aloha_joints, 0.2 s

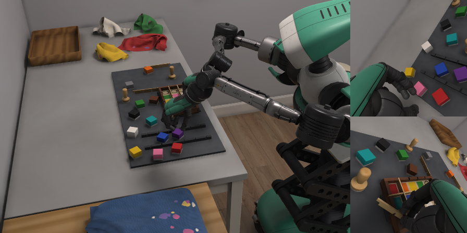R joints 117 54 -83 126 64 -115 109, 511 -211 867, 2 -4 -100, 68 -73 4, 0, tips 15 41 124, 24 53 125, 6 54 125, -10 43 56, -22 41 51. L joints 139 33 -103 91 97 -60 30, 625 36 941, 0 0 -100, -86 51 0, 15, tips 15 -32 125, 24 -62 126, 6 -62 125, -10 -40 66, -21 -39 59. Torso joints 92. Base. Camera 860 1093 1721, -17 -81 -56, -97 24 -4
[2.431, 0.583, -1.793, 1.597, 1.690, -1.054, 0.522, 0.16, 0.015, -0.032, 0.125, 0.024, -0.062, 0.126, 0.006, -0.062, 0.125, -0.010, -0.040, 0.066, -0.021, -0.039, 0.059, 2.040, 0.938, -1.456, 2.196, 1.109, -2.006, 1.902, 0.00, 0.015, 0.041, 0.124, 0.024, 0.053, 0.125, 0.006, 0.054, 0.125, -0.010, 0.043, 0.056, -0.022, 0.041, 0.051, 0.092, 0.000, 0.000, 0.000]

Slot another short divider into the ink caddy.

[2.435, 0.584, -1.791, 1.599, 1.691, -1.057, 0.523, 0.16, 0.015, -0.032, 0.124, 0.024, -0.062, 0.126, 0.006, -0.062, 0.125, -0.010, -0.040, 0.065, -0.021, -0.039, 0.059, 2.155, 0.922, -1.582, 2.128, 1.178, -2.020, 2.030, 0.00, 0.017, 0.059, 0.117, 0.022, 0.045, 0.121, 0.005, 0.044, 0.121, -0.010, 0.042, 0.056, -0.021, 0.041, 0.051, 0.091, 0.000, 0.000, 0.000]
